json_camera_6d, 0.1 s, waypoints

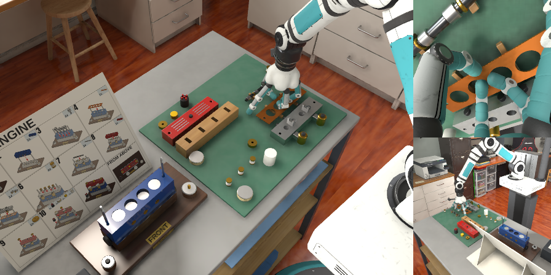R 226 -116 1289, -1 63 78, 72 54 -43, 14, tips 0 -15 132, 99 -32 139, 9 12 133, -9 12 133, -100 -33 139. Base. Camera 951, 1 -63 -78
{"arm": {"position": [0.226, -0.116, 1.289], "rotation": [0.693, -0.558, 0.456, 0.721, 0.544, -0.429], "gripper": 0.014, "thumb": [0.000, -0.015, 0.132], "index": [0.099, -0.032, 0.139], "middle": [0.009, 0.012, 0.133], "ring": [-0.009, 0.012, 0.133], "little": [-0.100, -0.033, 0.139]}, "base": [0.000, 0.000, 0.000]}

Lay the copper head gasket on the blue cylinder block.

{"arm": {"position": [0.219, -0.132, 1.257], "rotation": [0.693, -0.558, 0.456, 0.721, 0.545, -0.429], "gripper": 0.000, "thumb": [0.000, -0.012, 0.131], "index": [0.095, -0.031, 0.142], "middle": [0.006, 0.009, 0.131], "ring": [-0.006, 0.009, 0.131], "little": [-0.095, -0.031, 0.142]}, "base": [0.000, 0.000, 0.000]}
